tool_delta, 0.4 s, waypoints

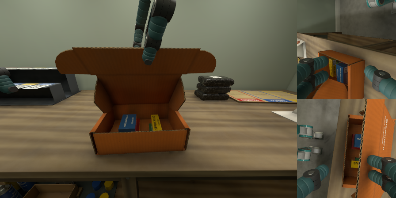R -6 -8 189, -22 97 0, -20 -5 98, 54, tips 0 -34 145, 12 37 146, -12 38 145. L -234 61 130, 76 65 -2, -65 76 2, 50, tips 0 34 145, 12 -33 147, -12 -33 147. Base. Head -2 23. Camera 1055, 0 38 92, 100 0 0

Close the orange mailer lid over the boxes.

R470478513529501481495t500500500i500495500m500494501 L500501501500500500501t500500500i500500500m500499500 B500500500
